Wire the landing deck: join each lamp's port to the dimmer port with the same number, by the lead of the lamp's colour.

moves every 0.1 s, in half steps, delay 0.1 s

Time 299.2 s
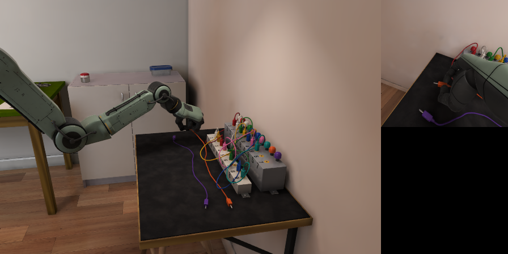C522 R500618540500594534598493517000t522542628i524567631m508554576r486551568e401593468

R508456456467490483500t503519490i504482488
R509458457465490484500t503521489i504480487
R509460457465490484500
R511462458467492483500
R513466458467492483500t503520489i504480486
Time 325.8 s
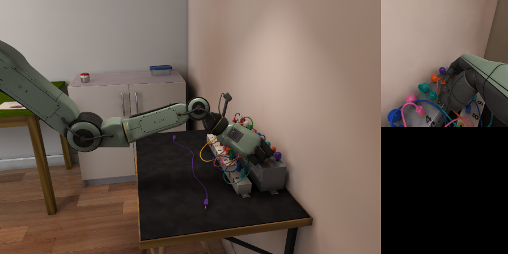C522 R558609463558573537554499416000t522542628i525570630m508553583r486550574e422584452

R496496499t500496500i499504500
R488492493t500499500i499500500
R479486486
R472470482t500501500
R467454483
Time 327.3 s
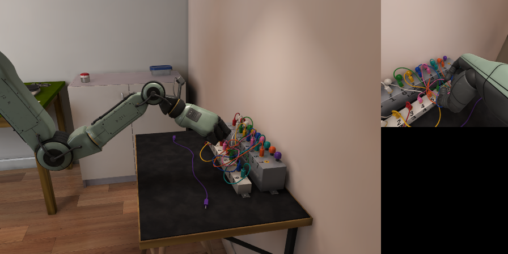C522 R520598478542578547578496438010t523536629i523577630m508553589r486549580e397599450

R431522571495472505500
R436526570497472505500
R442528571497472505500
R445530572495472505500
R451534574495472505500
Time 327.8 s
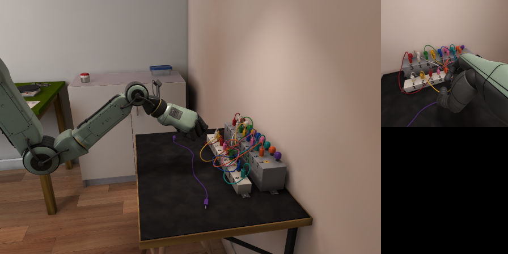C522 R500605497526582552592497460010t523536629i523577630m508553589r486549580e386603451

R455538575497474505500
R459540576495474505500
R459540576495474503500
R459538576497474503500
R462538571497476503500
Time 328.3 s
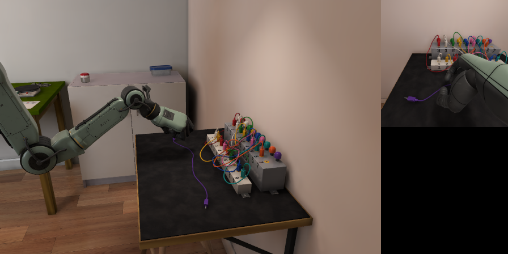C522 R487615518510585551599498484010t523536629i523577630m508553589r486549580e382604454

R478522544498486501500
hold
hold
R501500498
R501502504
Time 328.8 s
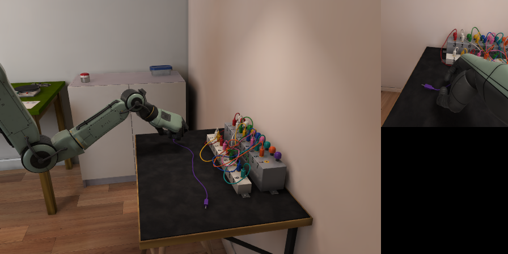C522 R481620528503587550600500496010t523536629i523577630m508553589r486549580e381604455

R502512523
R503524544
R503530551500498500500
R502528546
R500524529
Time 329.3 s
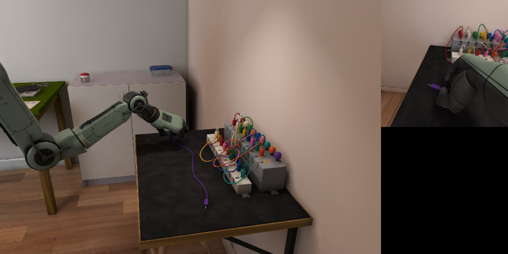C522 R482625536502586550600500496010t523536629i523577630m508553589r486549580e383603458

R501520513
R499520504
R499520502
R499512502
hold
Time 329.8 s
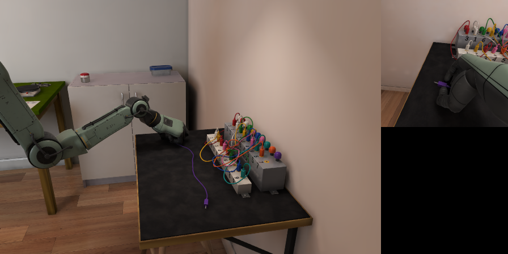C522 R482631541502586550600500496010t523536629i523577630m508553589r486549580e383603459

R500502500
hold
Ri500499500
Rt500504500i501495500
hold
Ri500495500
Ri500495500
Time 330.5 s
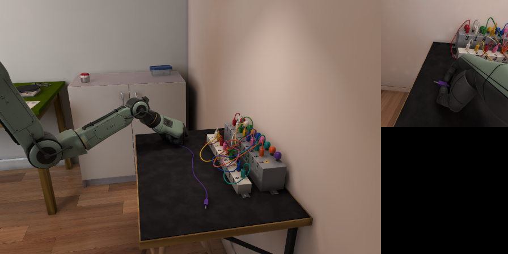C522 R482631541502587550600500496004t523539628i524573630m508553589r486549580e383603460

Rt499501500i500495500
Rt499502500i500495500
Rt499499500i500499500
Rt501508497i502492496m500500499r500500498
Rt501516492i503485491m500500496r500500496
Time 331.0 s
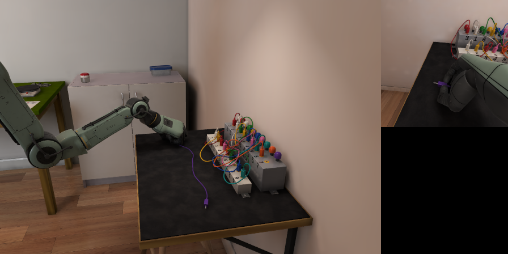C522 R482631541502587550600500496001t522540628i524568631m508553589r486549580e383603460

Rt502522488i504480487
Ri503480487m500500496r500500496
Rt503521489m500500496r500500497
Rm500500496r500500497
Ri504479486m500500496r500501497
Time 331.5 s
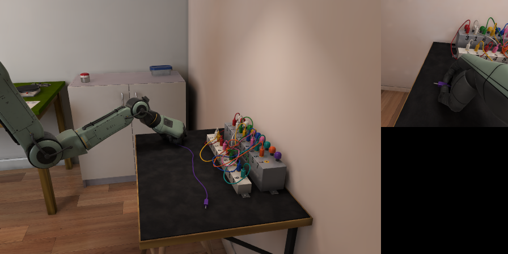C522 R482631541502586550600500496000t521542628i525567631m508553582r486549574e383603460

R500498500
R500478500496500499500t504522488m500500496r500501497
R502454499493498496500t504520489i504480487r500501497
R512442485485494494500t503517492i503483490m500500497r500501497
R523438469477492492500t502513494i502486492m500501497r500501497
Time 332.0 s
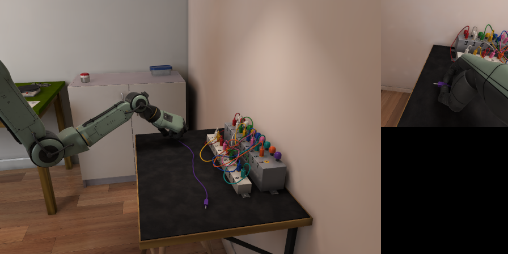C522 R483625540503588547600498498000t521542628i525567631m508553577r486551570e384602461

R529438460472492488500i503487492
R532438459468490487500t503515493i503485491m500501499r500501498
R534438457468488487500t503517491i503483489
R533438455468490487500t503518490i502481487m500500501
R532440457468490487500t502514492i500484490
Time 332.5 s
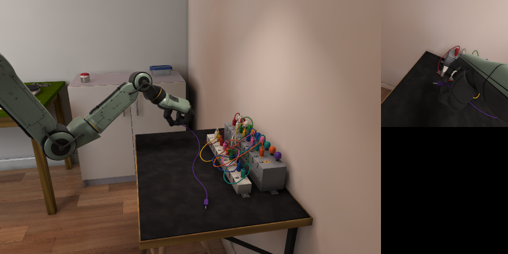C522 R491608527511597521599487509000t522543628i527567632m508554575r486552567e392598465

R532440457469490485500t502514493i501485491
R533442455469490485500
R533444455468490487500t501510495i499489493m500500499
R533450455468490487500
R533460453468490487500
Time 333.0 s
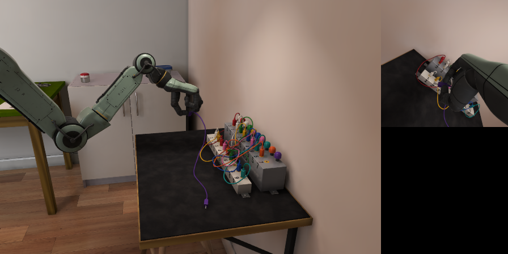C522 R501592514523597493595479524000t521542629i524567632m508554575r486552567e401593469

R534470451469490485500t503512494i503488493m500500501r500500501
R534480449469490485500t503514493i503486491
R537490448470490488500t503516492i503484490
R537498446470490488500t503518491i502482489
R536508443469490485500t502520489i501481487
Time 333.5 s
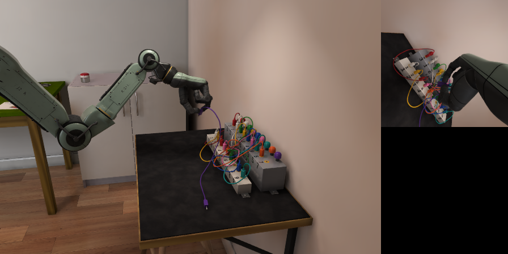C522 R512585498536588468589478540000t522542628i527567631m508554576r486552567e405591468

R536516443469490485500t504522488i503479486
R539526440469490485500
R539532438469490485500
R539538438469488485500i505478485
R539538438471488486500
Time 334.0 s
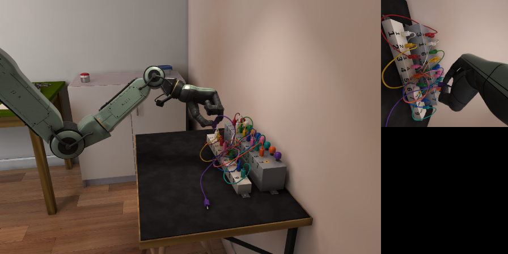C522 R523591481551569449581481555000t521542629i524567632m508554576r486552567e402595461

R538538436471490486500
R536534441471490486500
R522522464482494491500
hold
Rt504520488i504480486
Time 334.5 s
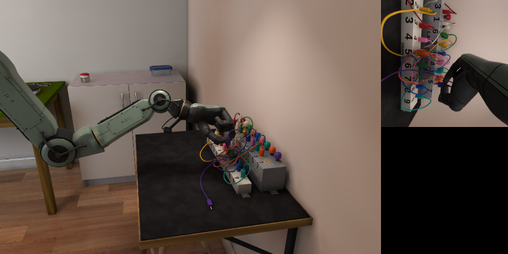C522 R532598467561551439575487565000t521542629i524567632m508554576r486552567e399598454

Rt503516491i503483489m500500499r500500499
Rt502512494i502487492m500501498r500501498
R504504501t502510495i501489493r500500499
R520512503m499500500
R535522507502500499500m500499501
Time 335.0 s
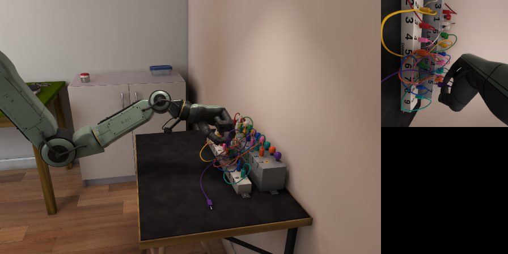C522 R533599467561551440575486565000t521542629i524567632m508555574r486552566e399598454

R531532506
R518538503t503513494i503487493r500500501
R510534501t503515492i503485491
R505530497501498498500t502511495i502489494
R507520489
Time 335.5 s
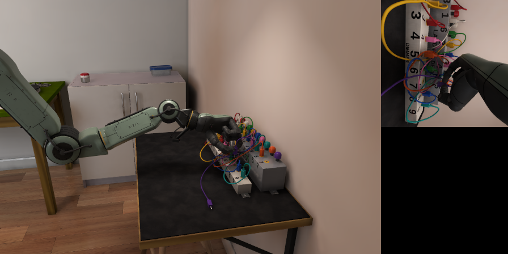C522 R539607468562551440575485565000t522542629i527567632m508554575r486552567e402596455

R510510486t501511495
R503502497
R494502509
R493510512
R496516507
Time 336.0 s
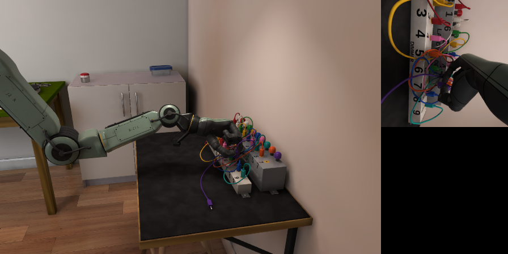C522 R540610468562551440574485565000t522542629i527567632m508554575r486552567e402596454

R494516507
R491512510t501513494i500487492
R491508510t502515492i501485490
Rt503517491i502483489
R505502495t504520490i504481488
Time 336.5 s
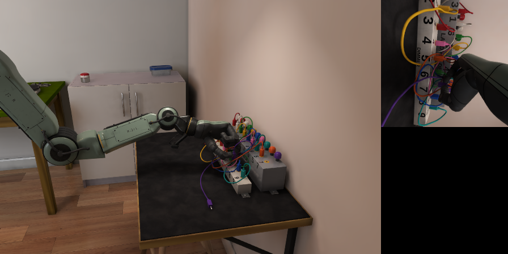C522 R538613470562551440575485565000t521542629i524567632m508554575r486552567e400597455

R514502487t504522488i505479486
R508504492i505478485
R500504500500500500500i504479486
Rt504517491i504483489r500500499
Rt503516492i503484490
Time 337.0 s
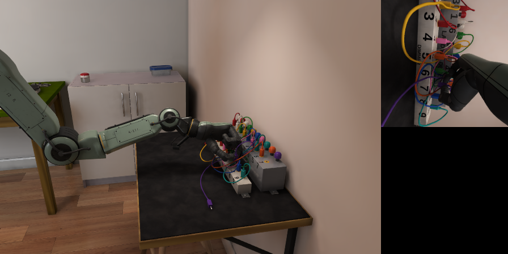C522 R539614468562551440575485565000t521542629i525567632m508554575r486552567e401597455

Rt504518491i504482489
Rt504520490i504480487r500500501
R500502500500500500500t504523487i504478484
R497502503506502502500
R495502505514504504500
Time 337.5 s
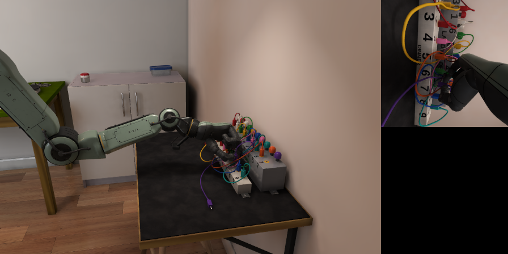C522 R539614469561552441575484564000t521543629i525567632m508554575r486552567e401597455

R492500506518506503500i504477484
R488500507520508503500
R486500507517506505500t503519490i503480487r500500499
R488500507514506504500t503515492i503484490m500501499
Rt503511495i502487493
